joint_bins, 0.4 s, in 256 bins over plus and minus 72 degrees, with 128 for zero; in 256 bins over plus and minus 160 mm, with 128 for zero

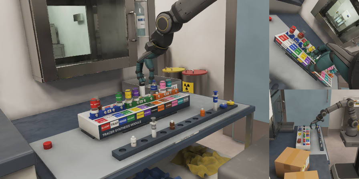R joints -14 12 -10 106 -4 26 9, 542 48 973, 1 0 -100, 100 -1 1, 28, tips 12 19 104, 20 60 105, 5 60 105. Torso joints 501. Base. Camera -69 567 1145, 77 -59 -25, -62 -78 -7

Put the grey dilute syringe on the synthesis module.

99 123 114 157 82 110 186 91 128 128 128 128 128 128 128 128 128 128 128 128 128
